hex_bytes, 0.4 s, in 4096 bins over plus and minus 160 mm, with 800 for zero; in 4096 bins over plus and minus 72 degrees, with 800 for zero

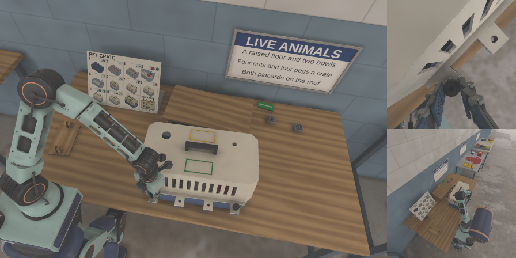R -112 1003 393, 0 100 0, 78 0 -62, 26. Base. Camera 1192, 4 81 58, 100 -5 0

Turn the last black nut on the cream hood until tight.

7FE7FC8018027F1D3BDFA800800800
